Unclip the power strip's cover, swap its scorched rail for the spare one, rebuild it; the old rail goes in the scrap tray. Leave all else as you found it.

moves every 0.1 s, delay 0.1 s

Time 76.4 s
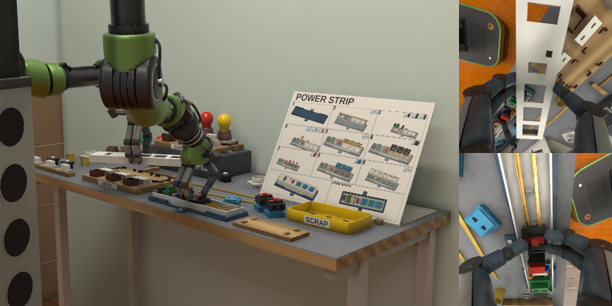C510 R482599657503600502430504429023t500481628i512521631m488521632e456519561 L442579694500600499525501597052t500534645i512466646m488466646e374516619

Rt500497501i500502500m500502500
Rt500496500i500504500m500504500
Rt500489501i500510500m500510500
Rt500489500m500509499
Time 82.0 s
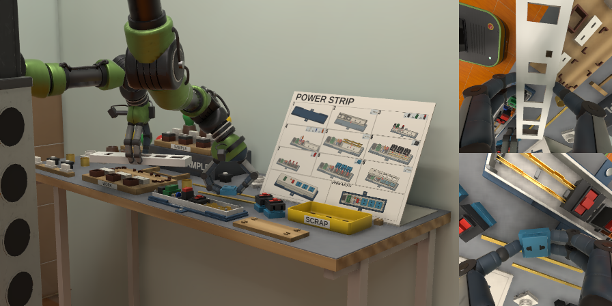C510 R500597666500600500401500512037t500473628i512527630m488527630e464513590 L442579694500600499525501597052t500534645i512466646m488466646e374516618

R473493486500461500500
R472497487500459500500
R472500487500459500500
R473500487500460500500
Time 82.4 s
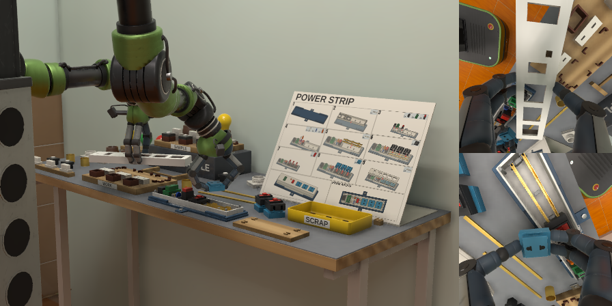C510 R491595661500600500406500465037t500473628i512527630m488527630e459518574 L442579694500600499525501597052t500534645i512466646m488465646e374516618

R477500488501466500500
R482500491501473500500
R489503494501484500500
R494506497
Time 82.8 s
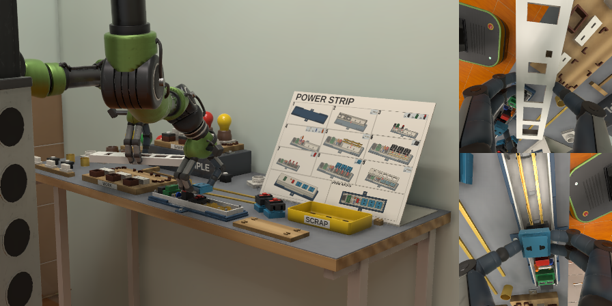C510 R483595658500600500428500431037t500473628i512527630m488527630e457519563 L442579694500600499525501597052t500534645i512466646m488465646e374516619

R498508498500498501500
R499508499
R500507499
R500505499
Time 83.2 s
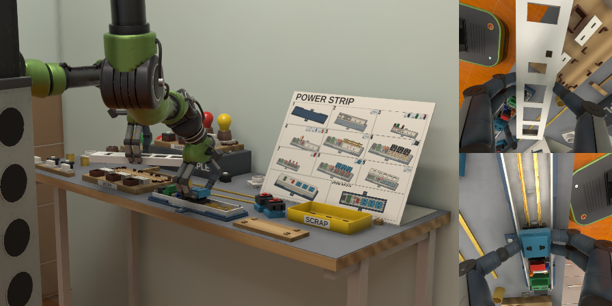C510 R482598657500600500430500428037t500473628i512527630m488527630e456519562 L442579694500600499525501597052t500534645i512466646m488465646e374516619

R500503499
R499501499
hold
hold
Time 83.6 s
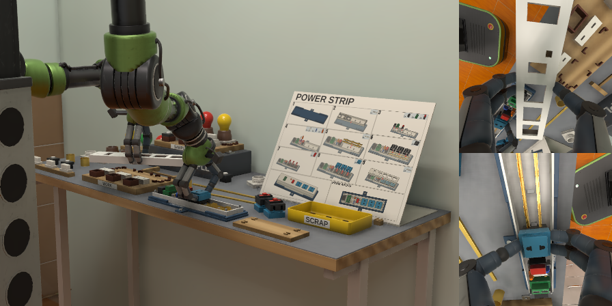C510 R483599657500600500430500428037t500473628i512527630m488527630e457519562 L442579694500600499525501597052t500534645i512466646m488465646e374516618

hold
Rt500502499i500498499m500498499
Rt500501500i500499500m500499500
Rt500498500i500502500m500502500
Rt500497500i500503500m500503500
Rt500497500i500504500m500504500
hold
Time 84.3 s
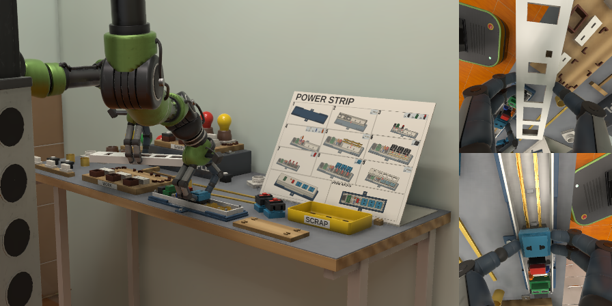C510 R482599657500600500430500428041t500470629i512529630m488529630e457519562 L442579694500600499525501597052t500534645i512466646m488465646e374516619

Rt500498500
hold
R500498500t500498501
R500496500
R500491500
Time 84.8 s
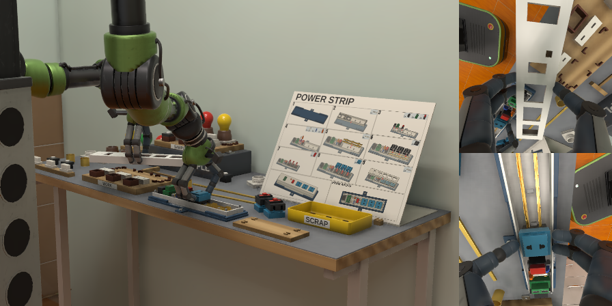C510 R483599657500600500430500428046t500468629i512531630m488531630e457519562 L442579694500600499525501597052t500534645i512466646m488465646e374516619

R499484499
R505483498500502499500
R515487497500506500500
R529493497500511500500
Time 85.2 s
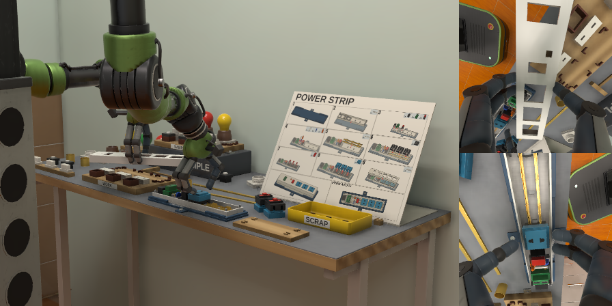C510 R484594657500600500429500429047t500467630i512531630m488531630e456519561 L442579694500600499525501597052t500534645i512466646m488465646e374516619

R541496496500516500500
R550498495500518500500
R554499495500520499500
R554499495500520499500
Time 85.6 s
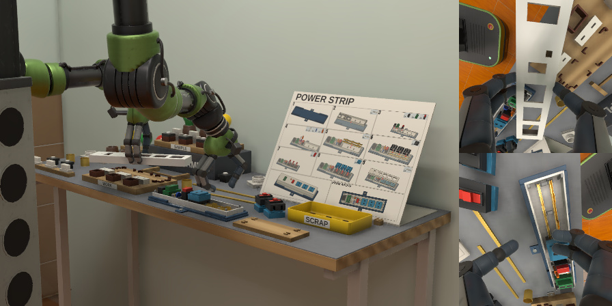C510 R499593656499600500417499444047t500467630i512531630m488531630e458519565 L442579694500600499525501597052t500534645i512466646m488465646e374516619

R554499494500520499500
R549500494500518499500
R541501495500516499500
R528501497500511499500
